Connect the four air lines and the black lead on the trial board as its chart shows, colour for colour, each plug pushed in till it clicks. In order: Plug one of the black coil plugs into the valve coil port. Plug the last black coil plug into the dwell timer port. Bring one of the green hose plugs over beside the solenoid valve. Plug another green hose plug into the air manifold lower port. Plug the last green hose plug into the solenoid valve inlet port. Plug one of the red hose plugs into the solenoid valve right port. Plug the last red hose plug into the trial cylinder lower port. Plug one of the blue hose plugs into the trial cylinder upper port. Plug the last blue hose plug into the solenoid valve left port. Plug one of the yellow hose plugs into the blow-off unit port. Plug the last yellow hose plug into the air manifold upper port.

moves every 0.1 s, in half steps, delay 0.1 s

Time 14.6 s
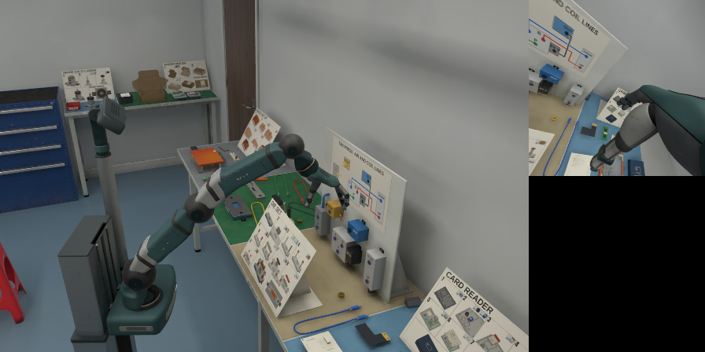C526 R551680564500600500600500500096t515488623i521606624m504606625e451681560

hold
Rm500498500
Ri498500500m500481499
Ri496500500m500456485
Ri495500500m501444462
Rm502457456
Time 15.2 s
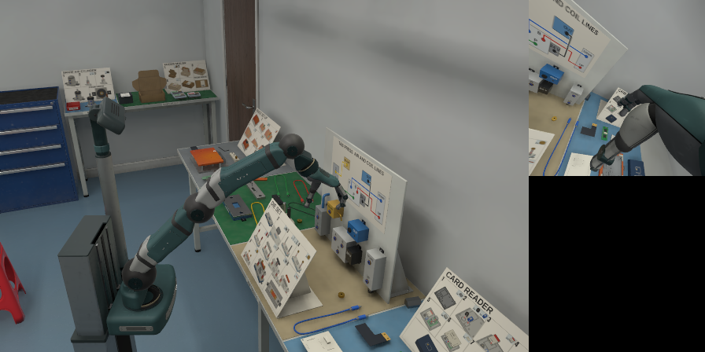C526 R551680564500600500600500500081t515488623i518606624m504563611e451681560

Ri498500500m502481467
Rm501495486
Rm501498493
Rt500501500i499499500m500500495
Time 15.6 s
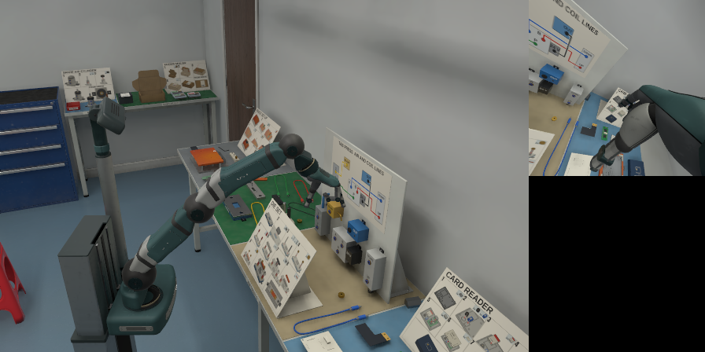C526 R551680564500600500600500500072t515488623i516605624m506544579e451681560

R487506488501502506500t500511501i499489501
R469516468499506514500t500514501
R451526449500508520500t500514499i500485496
R438536435500510524500t500512493i500487489
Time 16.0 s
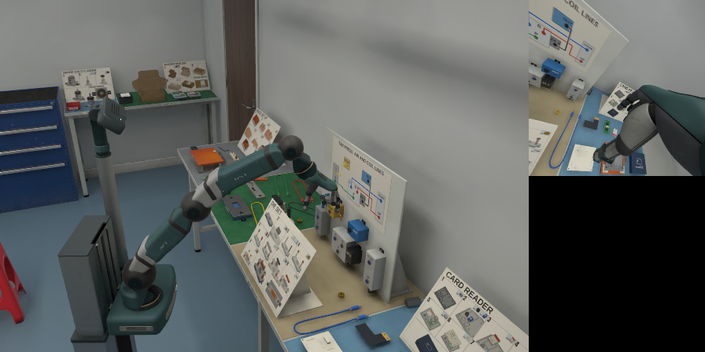C526 R545683558491600500600509497052t515501624i515592625m506544574e446677558

R432540430500510527500t500513486i501486483
R430540429500510527500t500511484i501489486
R433542429501510526500t501511488i501490493
R430542429501510526500t501512494i501490498
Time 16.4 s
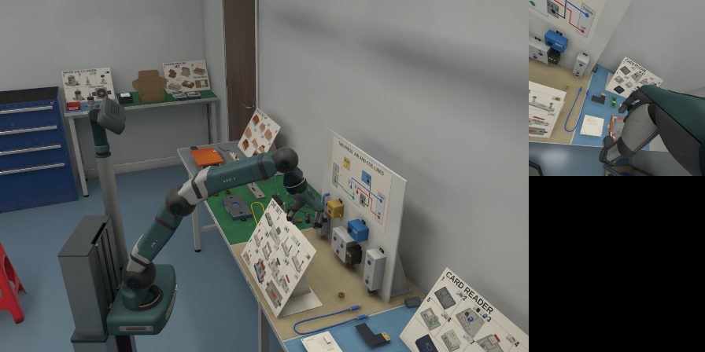C526 R529692543472596502595528489029t516516608i516575608m506544574e436671554

R429542428503510527500i501495500
R430542427504510525500t501503500i501495500
R431544428505510524500i500497500
R429542428505510524500t500499500i500497500
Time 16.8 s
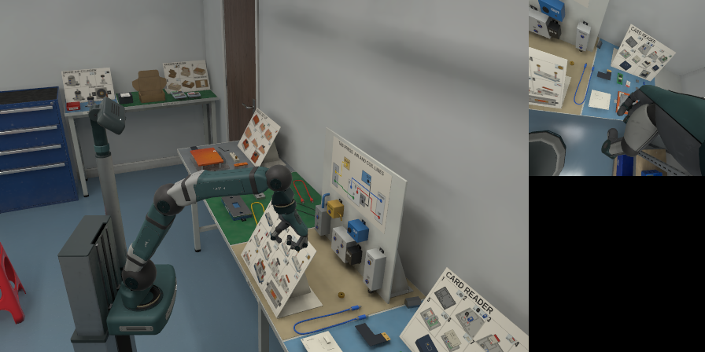C526 R514702529456589507588545483018t517523607i517568608m506544574e429668550

R429542428506510522500t500503500
R429542428506510522500t500504499
R429542428509510521500t500504498i501495498m500500499
R430540429510508520500t500501500i500499500m500500501
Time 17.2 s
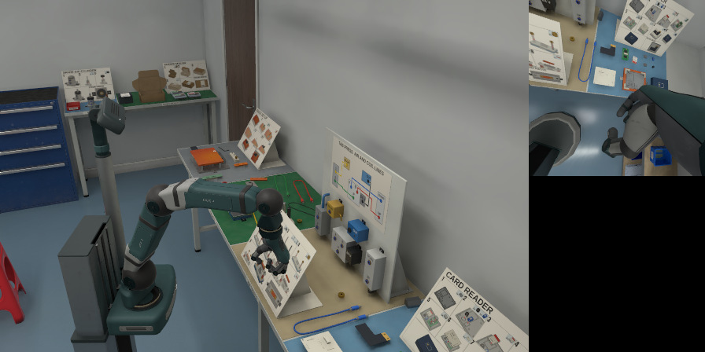C526 R497710514443580515578559479014t517527606i517566607m506544574e425667546

R436536436510508517500t501504499i501495498m500500499
R446530446509508514500t500500501i499502501m500500501
R464522464506504509500
R486510485
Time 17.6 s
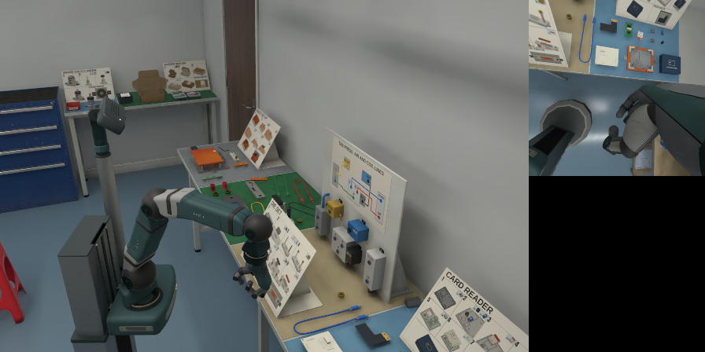C526 R485717502436573523570568479012t517528606i517565607m506544574e423667542

R498502499502500501500i500501500
hold
R502500501500500500500
B500500503
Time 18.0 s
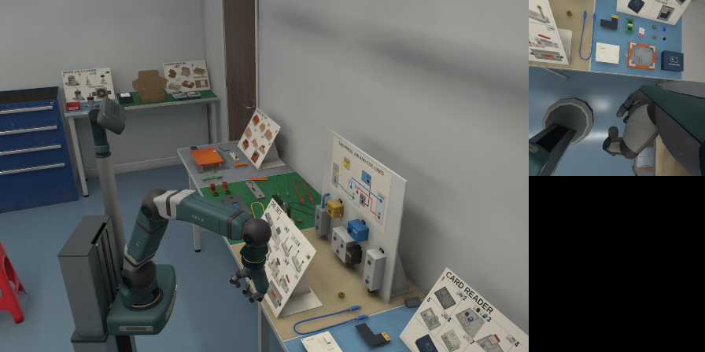C526 R485717502435572524569569480013t517527606i517566607m506544574e423667541

B500500510
B500500520
R502500501 B500500531
B500500540
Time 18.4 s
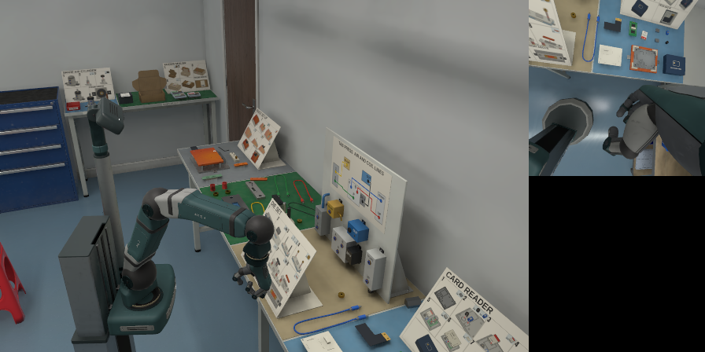C526 R488717508434572520571569483013t517527606i518566607m506544574e424667544

R500500503 B500500549
B500500557
B500500564
B500500569
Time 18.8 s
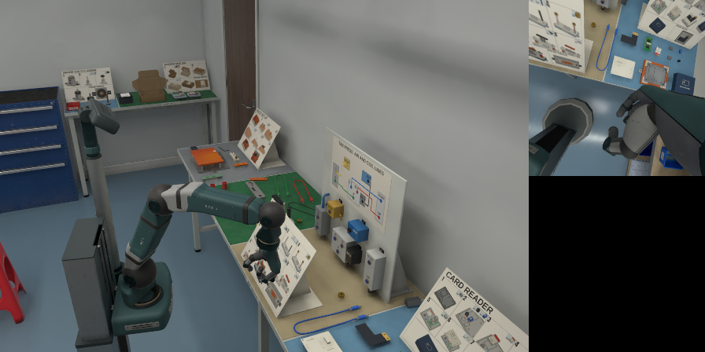C526 R495717527432572509572569495013t517527606i518566607m506544574e426667551

R502500501 B500500574
B500500578
B500500580
B500500581
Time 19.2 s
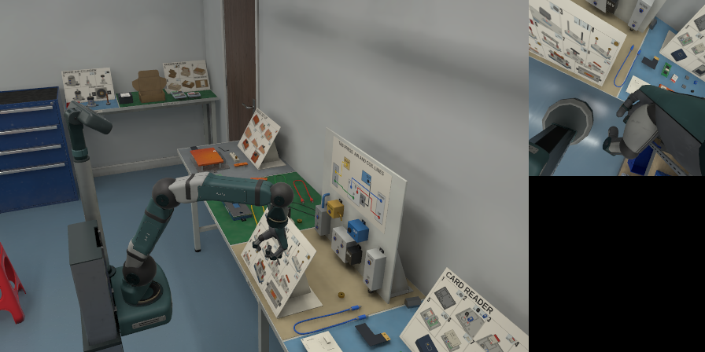C526 R500717554431572493571569512013t517527606i518566607m506544574e427667562

B500500580
B500500579
B500500576
B500500572
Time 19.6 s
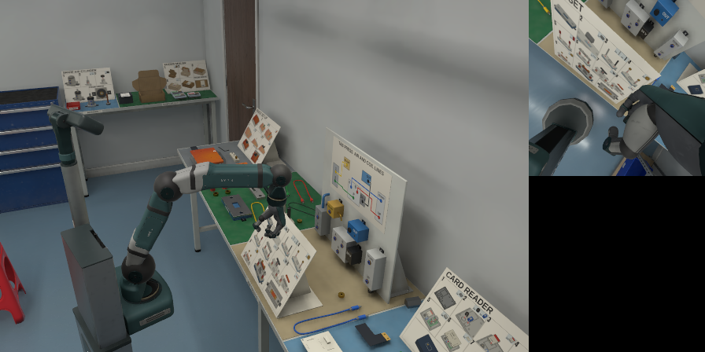C526 R498717583435572477567569528013t517527606i518566607m506544574e425667573

B500500566
B500500560
B500500553
B500500544
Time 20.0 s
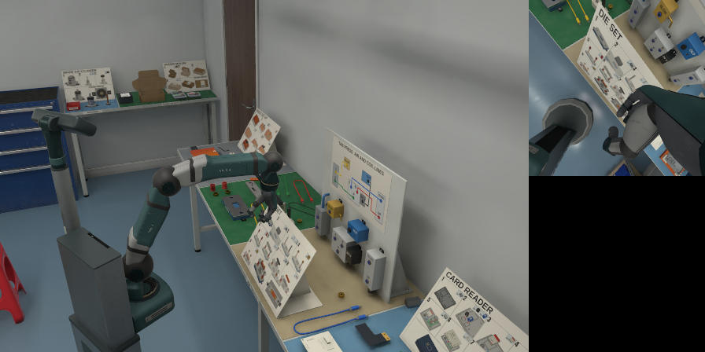C526 R492717604440572465560569540013t517527606i518566607m506544574e422667581

R500500497 B500500534
B500500524
B500500514
R502500497 B501500507
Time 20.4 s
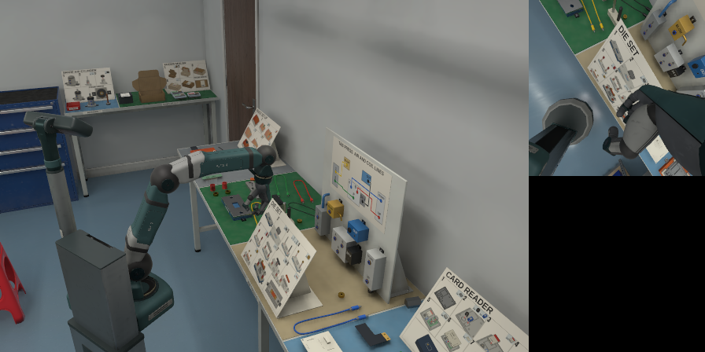C526 R488717612443572461557569545013t517527606i518566607m506544574e420667584

B505500506
B512500512
R500500503 B521500521
R501500506 B529501529
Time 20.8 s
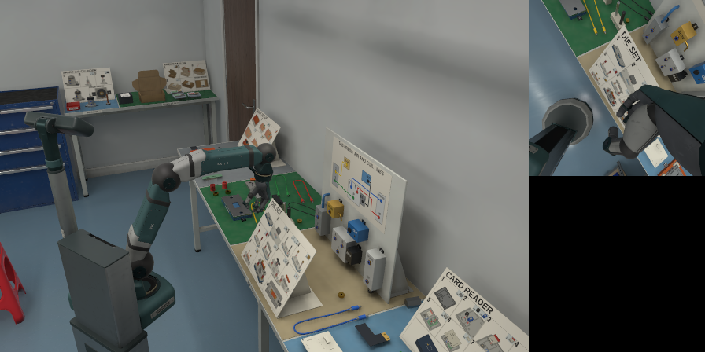C526 R489717619445573459555569547013t517527606i518566607m506544574e422667590

B536501537
B543502544
R499500502 B550502551
B555503555
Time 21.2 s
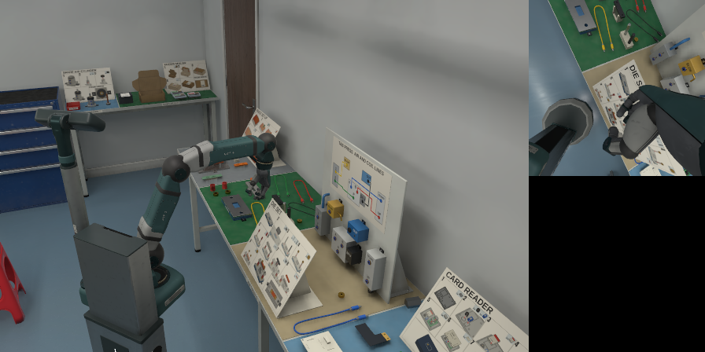C526 R489717649450572452549569554013t517527606i518566607m506544574e427667610

B559503561
R499500502 B564504565
B567504568
B570505571
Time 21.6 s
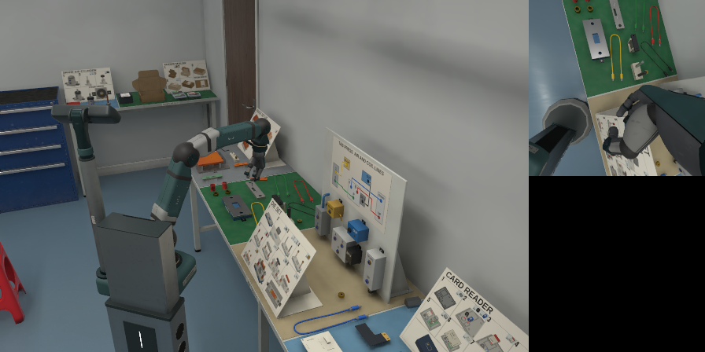C526 R484717692461572443538569562013t517527606i518566607m506544574e430667642

R499500502 B571505573
B572505572
B571505571
B570505570
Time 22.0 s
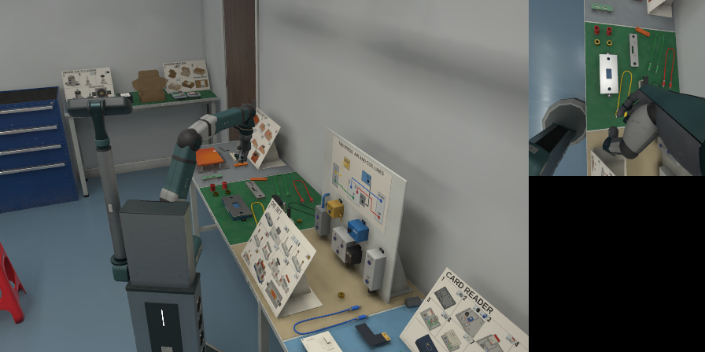C526 R467717739474572436523569569013t517527606i518566607m506544574e426667678

B568505568
B564504564
B560504561
B556503557
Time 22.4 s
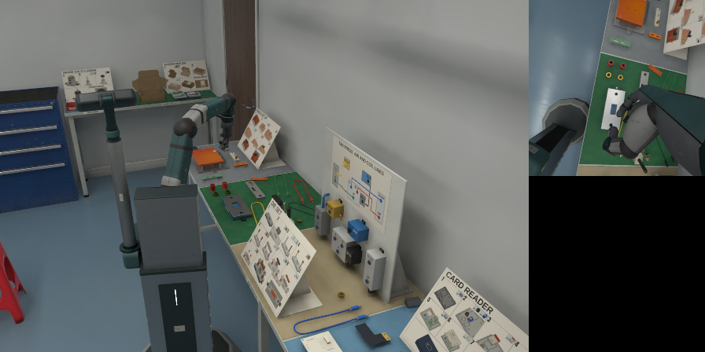C526 R443717777487572432509569572013t517527606i518566607m506544574e415667710

B551503550
B545502544
B537502538
B530502531
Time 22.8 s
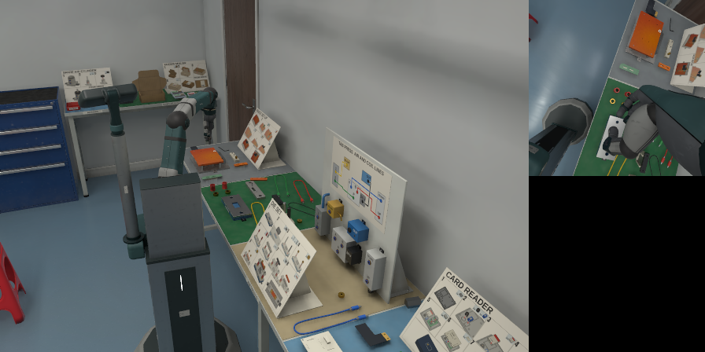C526 R422717801497572431499569572013t517527606i518566607m506544574e404667730

B522501522
B515501512
R505500496 B507501507
hold
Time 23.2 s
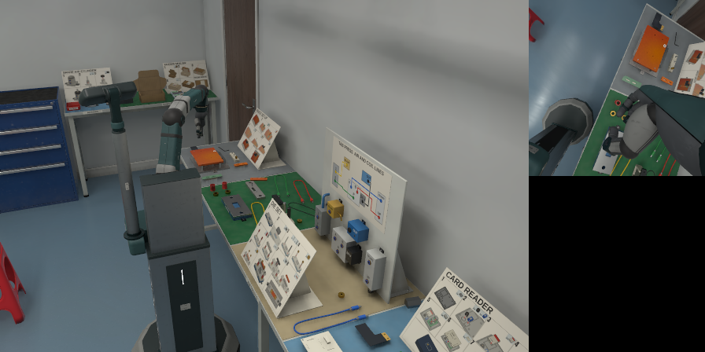C526 R415717808500572431495569572013t517527606i518566607m506544574e399667737

hold
hold
hold
hold
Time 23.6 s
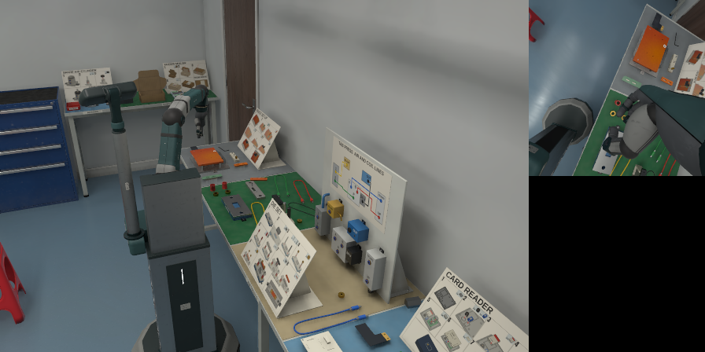C526 R415717808500572431495569572013t517527606i518566607m506544574e399667736

hold
hold
R531510495502502501500 B500500500
R563518489
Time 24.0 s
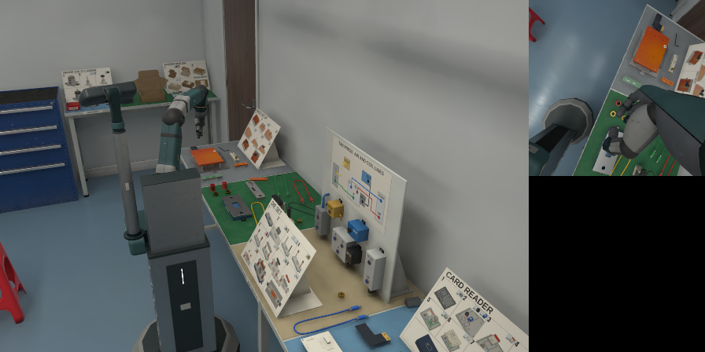C526 R417718807500573431496569573013t517527606i518566607m506544574e400667736

R586526484503504502500
R596530481504506501500
R599534476506506499500
R600534471506504499500
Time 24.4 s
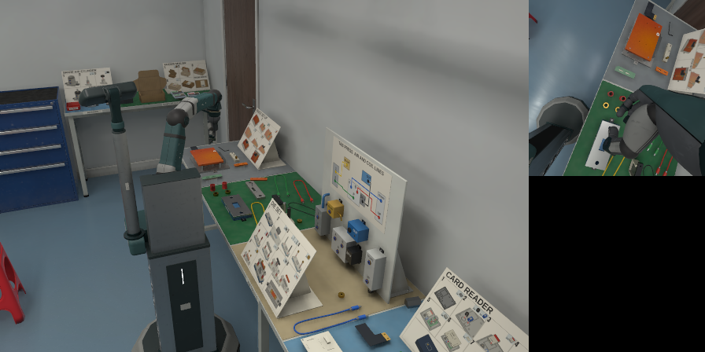C526 R437724803497574433498567575013t517527606i518566607m506544574e406668735

R600534469507504498500
R596534466508506496500
R595536461508506496500
R594536460508504496500
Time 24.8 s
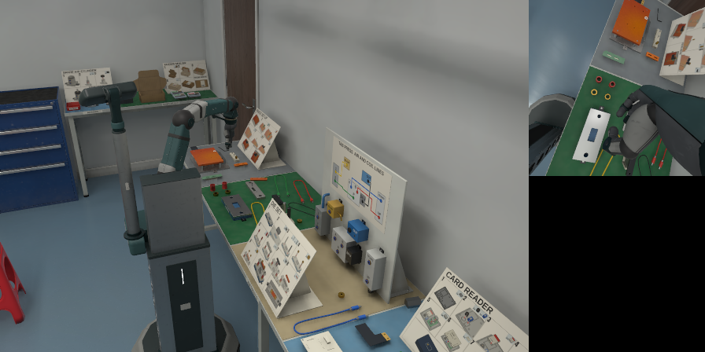C526 R458732796495578437503563578013t517527606i518566607m506544574e412668733

R595536458509504494500
R593538457509506491500
R593538454510506490500
R591536453511506488500
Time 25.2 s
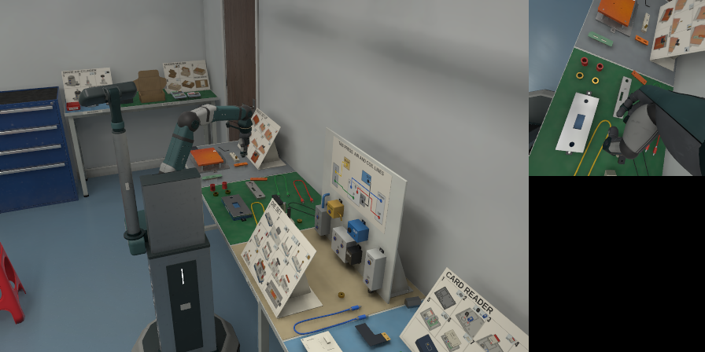C526 R478740786496582442509558581013t517527606i518566607m506544574e419670731

R593538451511506485500
R591538450511506485500
R591538450510506483500
R593536451511506481500
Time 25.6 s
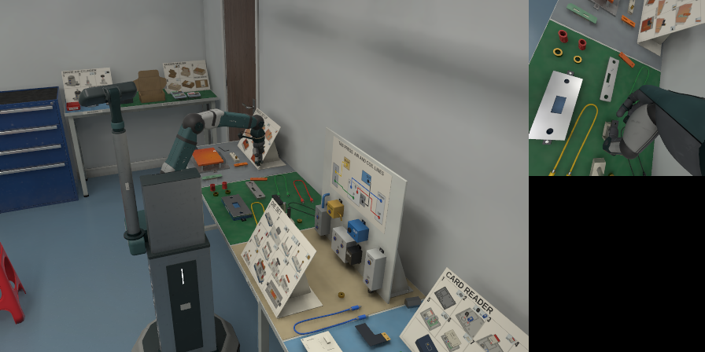C526 R498749776502586448519550584013t517527606i518566607m506544574e425671727

R594536452510506480500
R595540455510506480500
R593540457509508477500
R593540457509508477500
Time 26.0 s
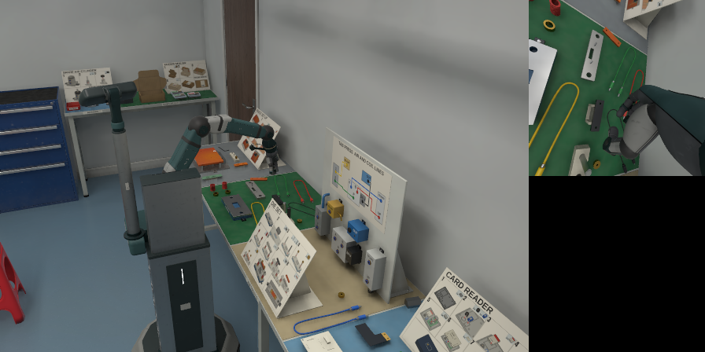C526 R518757767512588454531541586013t517527606i518566607m506544574e432674725

R593542457508508476500
R594542460508508476500
R594544460508508476500
R592544458508510476500
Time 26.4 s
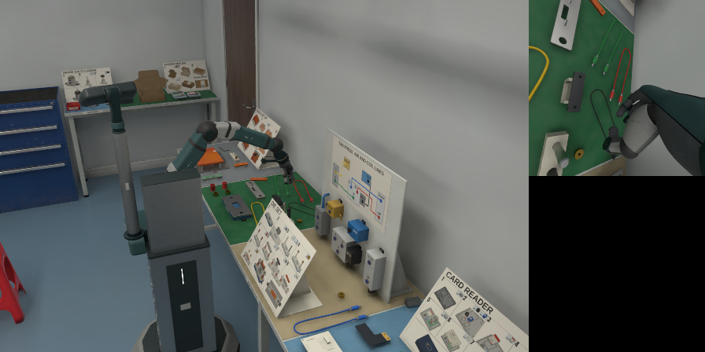C526 R539766758523588458542530586013t517527606i518566607m506544574e441679724

R591546457509510474500
R591546457507510473500
R587550455506510475500
R586550456506510475500
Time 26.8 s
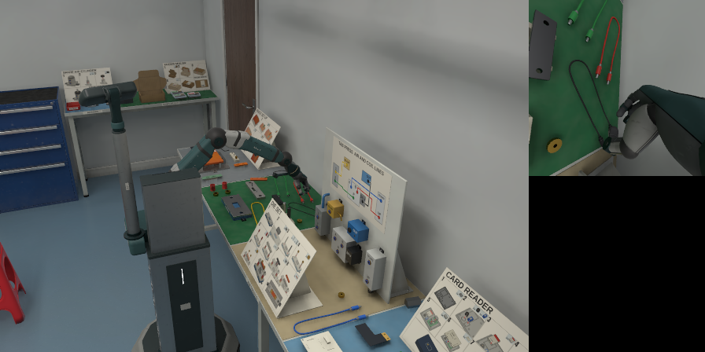C526 R558776749534585460553518583013t517527606i518566607m506544574e451687722

R583552454507510473500
R579552453506510472500
R567548460506508475500
R550538469504506481500
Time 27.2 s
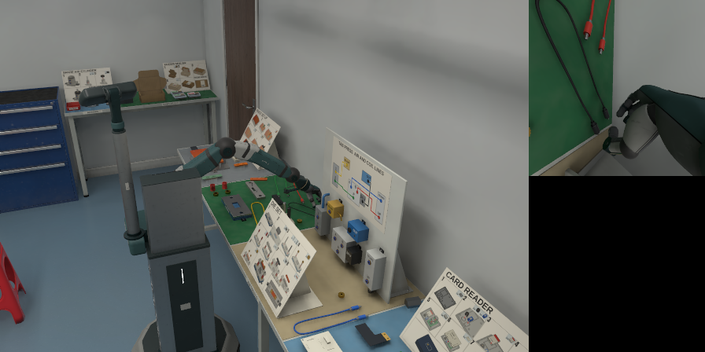C526 R575787739546580461561504579013t517527606i518566607m506544574e461698719

R527522483502504487500
hold
hold
hold
